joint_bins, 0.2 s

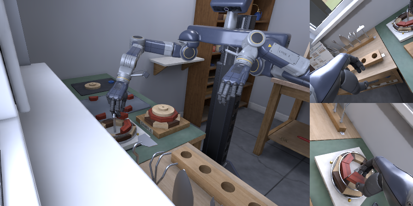R joints 46 94 -97 81 83 -48 21, 613 -199 105, 0 0 -100, 94 33 0, 21, tips 13 30 124, 22 66 125, 5 66 125, -10 43 56, -22 42 51. L joints 59 94 -59 124 77 -97 61, 412 192 235, 0 0 -100, -100 0 0, 30, tips 15 -24 124, 24 -69 125, 7 -70 125, -10 -40 66, -22 -39 59. Torso joints 481. Base. Camera 1125 443 533, -69 -59 -42, -66 75 4

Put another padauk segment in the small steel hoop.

129 128 128 128 127 128 130 17 128 128 128 128 128 128 128 128 128 128 128 128 128 128 128 128 128 128 128 128 128 128 81 128 128 128 128 128 128 128 128 128 128 128 128 128 128 128 128 128 128 128
